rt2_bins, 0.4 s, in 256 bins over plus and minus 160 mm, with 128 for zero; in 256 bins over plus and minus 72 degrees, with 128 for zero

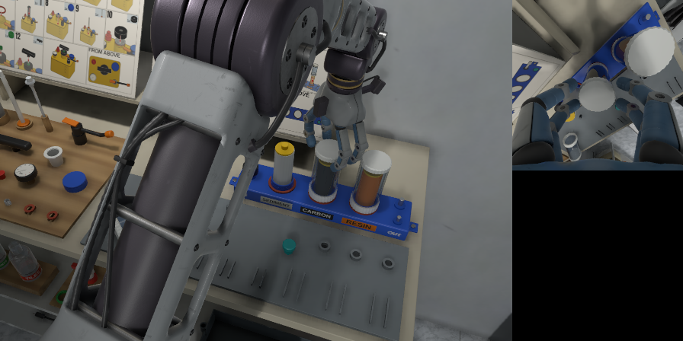R 930 -111 163, 1 0 -100, -66 -75 -1, 56, tips 18 -37 146, 18 35 146, -18 37 146, -18 -37 146. Camera 287 -162 748, 66 21 -72, 32 -95 2

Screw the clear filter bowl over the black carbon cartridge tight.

0 128 128 128 128 128 217 141 128 128 128 128 128 128 128 128 128 128 128 128
